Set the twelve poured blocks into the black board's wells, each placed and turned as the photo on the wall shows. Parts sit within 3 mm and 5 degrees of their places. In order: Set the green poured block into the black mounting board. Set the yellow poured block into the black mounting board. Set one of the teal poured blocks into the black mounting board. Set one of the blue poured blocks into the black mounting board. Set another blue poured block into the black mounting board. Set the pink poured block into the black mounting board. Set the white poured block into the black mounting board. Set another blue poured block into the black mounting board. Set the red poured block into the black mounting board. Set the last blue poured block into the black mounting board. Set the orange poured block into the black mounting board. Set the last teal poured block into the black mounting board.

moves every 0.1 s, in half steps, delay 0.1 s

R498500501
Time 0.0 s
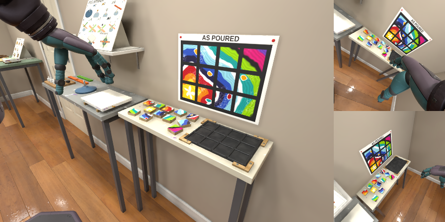C527 R448530360500600500569500573096t515488623i521606624m504606625r487607622l472604602e361436368

B501498500
B503492500
B507483500
R503500497 B511474500
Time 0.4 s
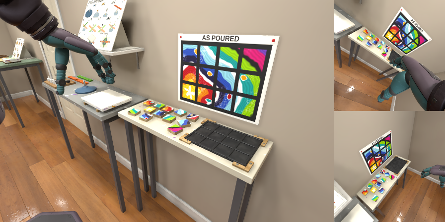C527 R450530359500600500569500573096t515488623i521606624m504606625r487607622l472604602e362436367

B514466500
B516459500
B519452500
B521447500
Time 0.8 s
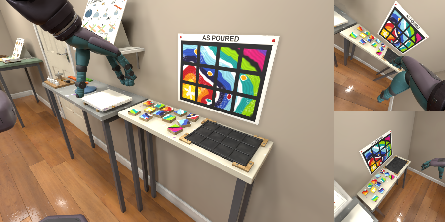C527 R466530353500600500569500572096t515488623i521606624m504606625r487607622l472604602e376436362

B523443500
B524439500
B525437500
B526436500
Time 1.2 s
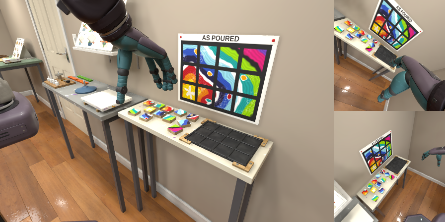C527 R495530341500600500569500572096t515488623i521606624m504606625r487607622l472604602e408436349

B526436500
B525436500
B524439500
B523442500
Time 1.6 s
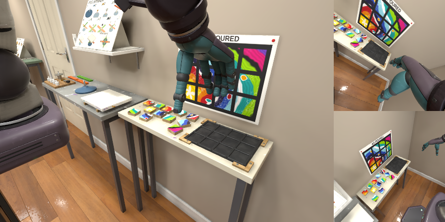C527 R519530331500600500569500573096t515488623i521606624m504606625r487607622l472604602e429436341

B521447500
B519453500
B517459500
B514466500
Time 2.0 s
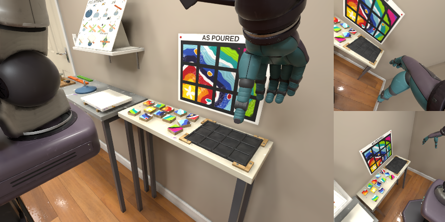C527 R544530322500600500569500572096t515488623i521606624m504606625r487607622l472604602e456436330

B511473500
B507482500
B504491500
hold
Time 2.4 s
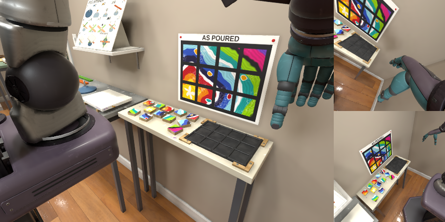C527 R552531318500600500569500573096t515488623i521606624m504606625r487607622l472604602e464436327

hold
hold
hold
hold
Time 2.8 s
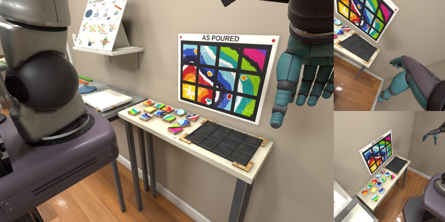C527 R552530319500600500569500573096t515488623i521606624m504606625r487607622l472604602e465436326

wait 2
R498502501
R498510501e500510500
R498522501e500522500
R498534501e500536500
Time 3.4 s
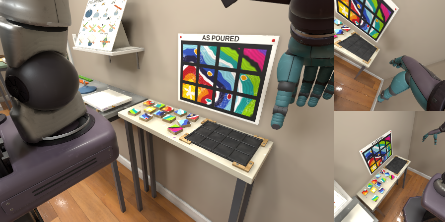C527 R552531318500600500569500573096t515488623i521606624m504606625r487607622l472604602e465438326

R500546500e500546500
R500556500e504552499
R499562498e506554498
R498558499e504552499
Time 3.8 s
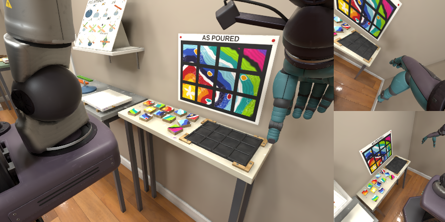C527 R552540318500600500569500573096t515488623i521606624m504606625r487607622l472604602e466446326

R498554499e502552499
R498552501e500552500
R498550501e498552501
R498550501e498552501
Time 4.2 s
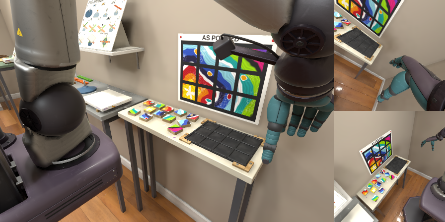C527 R552548318500600500569500572096t515488623i521606624m504606625r487607622l472604602e466453326

R498552501e500552500
R500550500e500552500
R500550500e500552500
R500548500e498552501
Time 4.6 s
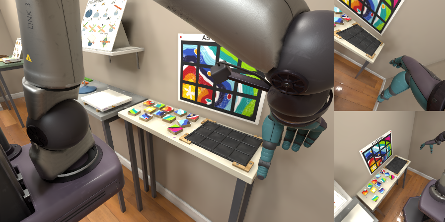C527 R552558318500600500569500572096t515488623i521606624m504606625r487607622l472604602e466464326

R498552499e500552500
R498552499e500552500
R498550501e500552500
R498550501e498552501
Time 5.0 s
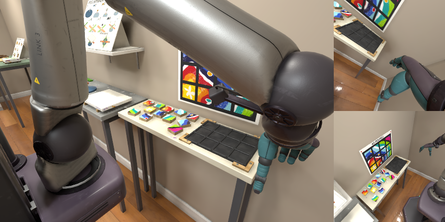C527 R552567318500600500569500573096t515488623i521606624m504606625r487607622l472604602e466473326

R498550501e498552501
R498550501e500552500
R500548500e498552501
R500540500e496552501
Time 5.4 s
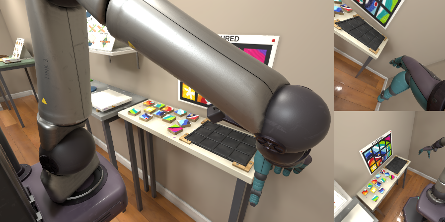C527 R552576318500600500569500572096t515488623i521606624m504606625r487607622l472604602e466482326

R500530500e494542502
R498516499
hold
hold
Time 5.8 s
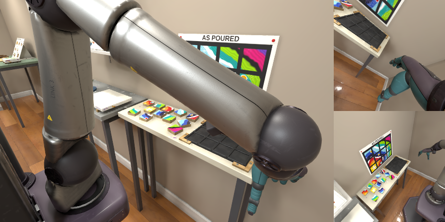C527 R552581318500600500569500573096t515488623i521606624m504606625r487607622l472604602e465487326

R498502501
hold
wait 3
Ri498500500m500487500r500495501
Ri496500500m500461491r500472499l501485506
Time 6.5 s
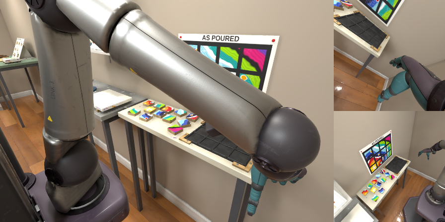C527 R552581318500600500569500573096t515488623i521606624m504606625r487606622l472604602e465487326

Ri495500500m501444468r501441477l505454502
Rm502456454r502443452l507438477
Ri498500500m502480462r504470449l505456453
Rl502485461
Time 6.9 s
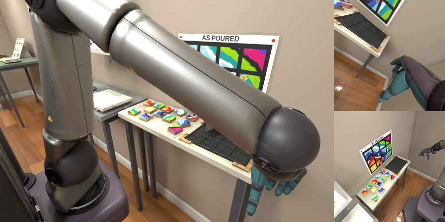C527 R552581318500600500569500572073t515488623i516604624m505548593r489546597l476555602e465487326

Rl501500480
Rm500500498
R497500503500496500500t500509501i500491501r500500499l501500497
R489502513501490502500t500512502i500489502
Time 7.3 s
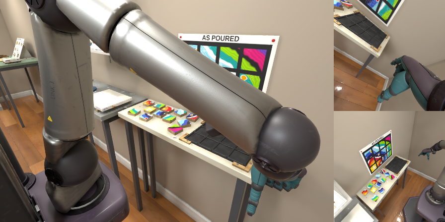C527 R552581318500600500569500572072t515488623i515606624m506544575r490540567l479539561e465487326

R479504529503480503500t500514501i500486501
R465506552504472505500t500512500i500487500
R452508572504466505500t500510500i500489500
R440508590504464505500t500502500i500498500
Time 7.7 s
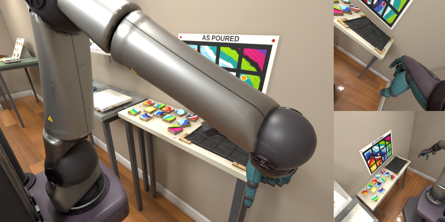C527 R549582323498600501562500579047t515504625i515588626m506544574r490540566l479539560e465487327

R432510603504464507500t500513499i500488499m500500498r500500498l500500499
R426510611504464507500t500501500i500498500m500499500r500499500l500501500
R422512614504462507500t501512499i501487499m500500499r500500499l500500499
R423512616504462507500t500497500i500505500m500500501r500500501l500500501
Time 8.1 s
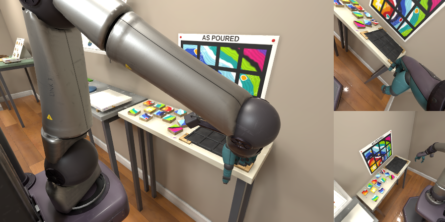C527 R538583339494600502544501590032t515514624i515578625m506544573r490540565l479539559e460485329

R423512616504462507500
R423512616502464508500
R421512616502464508500
R421512616502462508500
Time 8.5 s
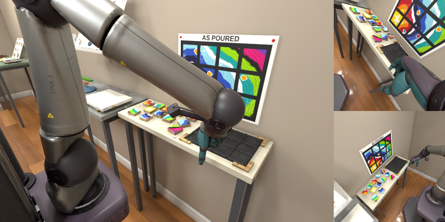C527 R525586359490599502522500597036t515512624i515582625m506544574r490540566l479539560e455484332

R421512616502462508500
R423510616502462508500
R423510616500464508500
R423512616500464506500
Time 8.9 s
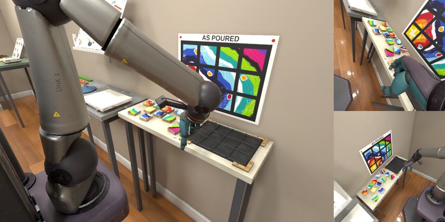C527 R511588379485599500500500600037t515511624i515583625m506544574r490540566l479539560e455484334

R423512616500464506500
R421512616500464506500
R421510616500464508500
R421510616500464508500
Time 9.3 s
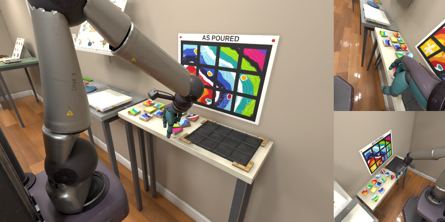C527 R496590402481598494476501597037t515511624i515583625m506544574r490540566l479539560e462486339

R423510616500462506500
R423512616498462507500
R421510616498462507500
R421510616498464507500
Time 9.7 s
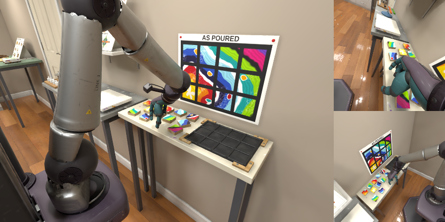C527 R485592419479597489457501590037t515511624i515583625m506544574r490540566l479539560e469488345

R421510616498464507500
R421512616498464507500
R422512614497464505500
R423510609497464505500
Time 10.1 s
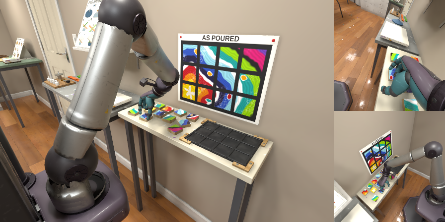C527 R471594439478596482438500579037t515511624i515583625m506544574r490540566l479539560e479496360

R429510601497464505500
R439508586495464505500
R453506568495468504500
R466504549497474503500
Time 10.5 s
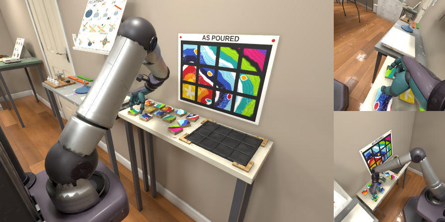C527 R459596457480595475423500563037t515511624i515583625m506544574r490540566l479539560e482507378

R478502531499482502500
R488500516
R493500506
R498500501500498500500
